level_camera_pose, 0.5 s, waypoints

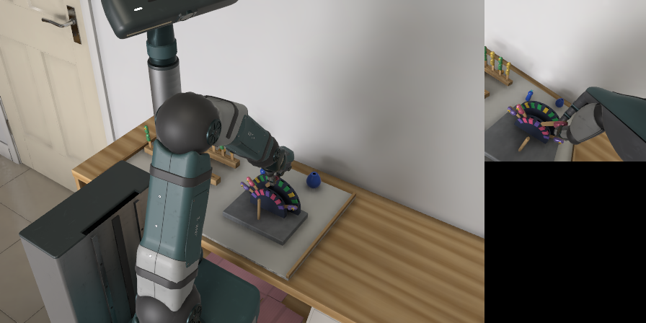R 83 894 1067, -8 98 17, 63 -8 77, 0, tips 15 36 125, 16 59 125, 6 44 73. Base. Camera 1075, 0 62 79, 100 0 0
R521724517492598517563492577000t500500500i500500500m500500500 B500500500

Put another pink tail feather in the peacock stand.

Rt501502499i500500499m500500501 B534500501
